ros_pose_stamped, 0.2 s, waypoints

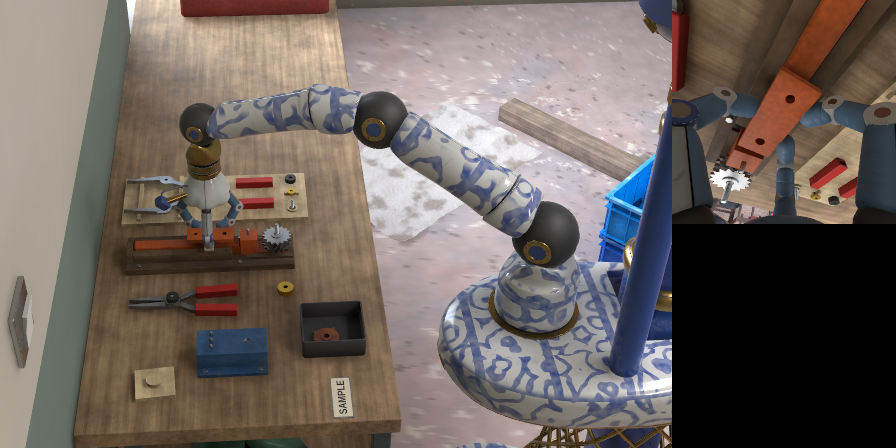R 633 -232 46, -1 1 -100, -1 -100 -1, 36, tips 0 -32 134, 18 13 129, -20 13 130. Base. Camera 545 1408 1375, -7 -78 -62, -100 8 1
pose: {position: {x: 0.6331, y: -0.2318, z: 0.0455}, orientation: {x: -1.000, y: 0.005, z: 0.003, w: 0.004}}
gripper: {position: 0.0362}
thumb: {thumb_x: 0.0000, thumb_y: -0.0318, thumb_z: 0.1342}
index: {index_x: 0.0182, index_y: 0.0134, index_z: 0.1294}
middle: {middle_x: -0.0198, middle_y: 0.0135, middle_z: 0.1299}
base: {forward: 0.0000, left: 0.0000, turn_left: 0.000}

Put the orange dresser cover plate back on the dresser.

pose: {position: {x: 0.6132, y: -0.2315, z: 0.0835}, orientation: {x: -1.000, y: 0.007, z: 0.003, w: 0.004}}
gripper: {position: 0.0201}
thumb: {thumb_x: 0.0000, thumb_y: -0.0212, thumb_z: 0.1282}
index: {index_x: 0.0138, index_y: 0.0065, index_z: 0.1277}
middle: {middle_x: -0.0170, middle_y: 0.0086, middle_z: 0.1285}
base: {forward: 0.0004, left: 0.0005, turn_left: 0.000}
